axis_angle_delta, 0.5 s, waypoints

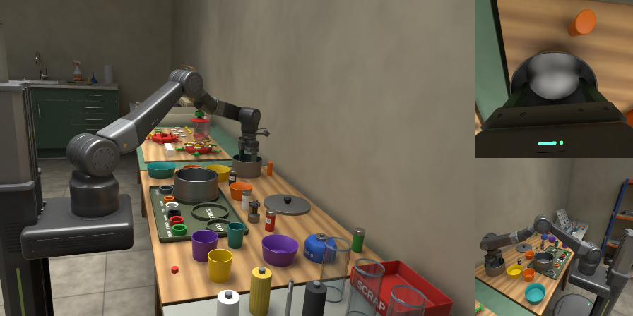R 693 345 47, 0 0 -100, 17 -99 0, 99. Base. Camera 142 -1135 533, 31 91 -28, 95 -30 6

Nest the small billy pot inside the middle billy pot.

position: -0.5 -0.3 3.3; rotation: 0.66 -0.75 0.01 0.1; gripper: 10.1
base: 0.0 0.0 0.0
